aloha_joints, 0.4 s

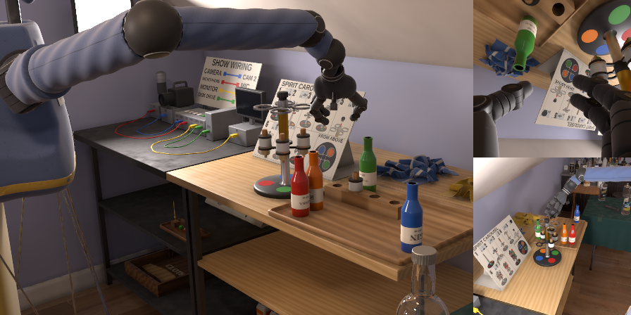R joints 120 56 -123 90 -40 32 -12, 917 -347 250, 32 58 -75, -88 48 1, 55, tips 0 -40 177, 15 38 178, -15 38 178. Torso joints 580. Base. Camera 235 -2063 663, 21 94 -27, 97 -23 -6
[2.101, 0.973, -2.146, 1.574, -0.705, 0.565, -0.211, 0.36, 0.000, -0.040, 0.177, 0.015, 0.038, 0.178, -0.015, 0.038, 0.178, 0.580, 0.000, 0.000, 0.000]

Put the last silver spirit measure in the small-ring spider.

[1.995, 0.960, -2.240, 1.391, -0.651, 0.756, -0.497, 0.37, 0.000, -0.040, 0.177, 0.015, 0.038, 0.178, -0.015, 0.039, 0.178, 0.580, 0.000, 0.000, 0.000]
